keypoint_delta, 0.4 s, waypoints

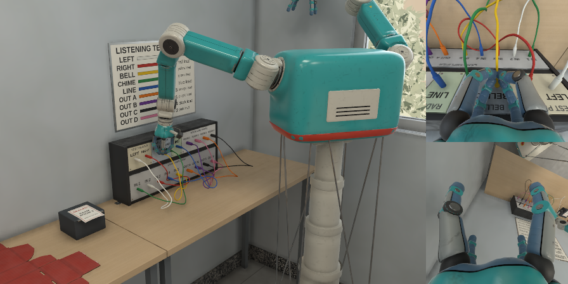R 404 -33 1952, -13 98 12, -91 -7 -40, 126, tips 0 -73 123, 72 0 123, 0 72 123, -72 0 123. L -211 526 1613, -12 99 12, 7 13 -99, 4, tips 0 7 121, 8 0 122, 0 -11 124, -12 0 123. Base. Camera 1485, 0 29 96, 100 1 0

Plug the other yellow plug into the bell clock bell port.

R498500501501500499501501499m500500500 L487499512498499505498500497t500477481i467500468m500539463r538500465 B500500500
